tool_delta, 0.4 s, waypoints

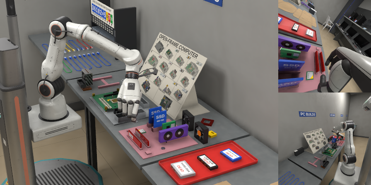R -24 1004 1849, -1 100 -3, -9 -3 -100, 24, tips 23 34 154, 24 98 156, 9 62 105, -14 57 94, -30 55 85. Base. Camera 1888, 0 42 91, 100 0 0

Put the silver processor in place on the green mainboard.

R531485517499503442499t500500500i500500500m500500500r500500500l500500500
